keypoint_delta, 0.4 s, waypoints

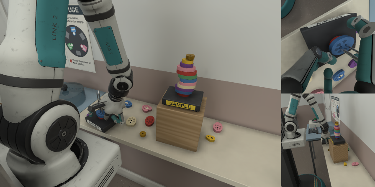R -165 480 604, -38 88 27, 27 -18 95, 59, tips 0 15 127, 65 -21 149, 41 57 148, -16 22 108, -26 -9 109. Camera 523, -2 51 86, 100 3 0

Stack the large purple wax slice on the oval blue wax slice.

R495344502500502502510501508t500500500i507498498m503504499r500500500l500500500
